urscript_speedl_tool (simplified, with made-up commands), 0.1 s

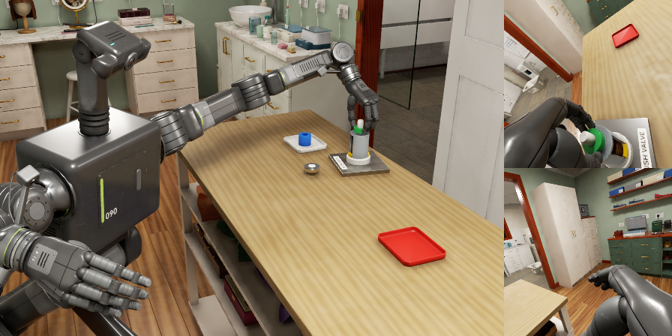R -198 472 664, 75 58 32, 55 -28 -79, 96, tips 15 -12 123, 21 106 124, 4 106 125, -13 107 122, -28 104 102. L 315 568 1546, 0 100 -1, -64 1 77, 33, tips 15 -21 125, 24 -69 126, 6 -70 125, -9 -40 65, -21 -39 59. Base. Camera 699, -1 41 91, 100 2 0

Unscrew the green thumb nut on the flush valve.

right: speedl(in_tool([-0.001, 0.003, 0.002, 0.00, 0.00, 0.00]), a=5)
right: rq_move(0)
right: set_thumb([0.000, 0.000, 0.000])
right: set_index([0.000, 0.000, 0.000])
right: set_middle([0.000, 0.000, 0.000])
right: set_ring([0.000, 0.000, 0.000])
right: set_little([0.000, 0.000, 0.000])
left: speedl(in_tool([0.000, 0.000, 0.000, -0.07, 0.01, -1.19]), a=5)
left: rq_move(171)
left: set_thumb([0.000, 0.000, 0.000])
left: set_index([0.002, -0.039, 0.002])
left: set_middle([-0.003, 0.014, 0.000])
left: set_ring([0.000, 0.000, 0.000])
left: set_little([0.000, 0.000, 0.000])
set_base([0.000, 0.000, 0.00])
